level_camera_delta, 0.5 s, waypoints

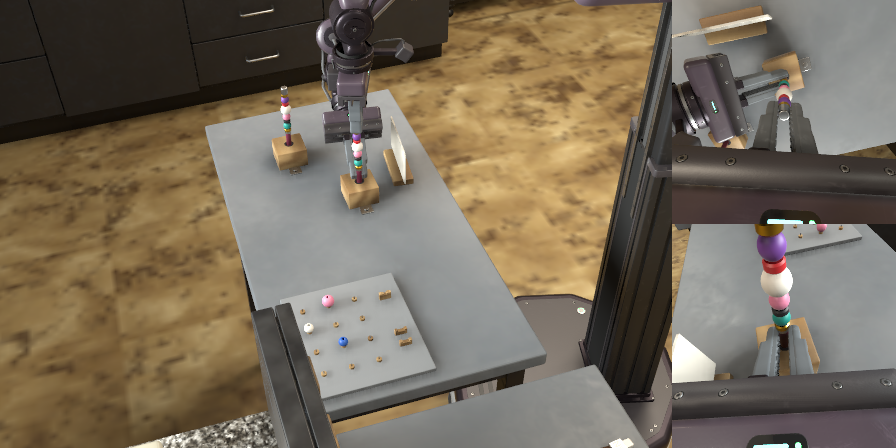R -12 1008 1258, 9 50 -86, -99 1 -10, 9. L -11 892 1251, 0 100 0, -11 0 -99, 11. Base. Camera 1067, -4 67 74, 100 5 0

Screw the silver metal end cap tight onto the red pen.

R500500500500500501491 L500501500500621500489 B500500500
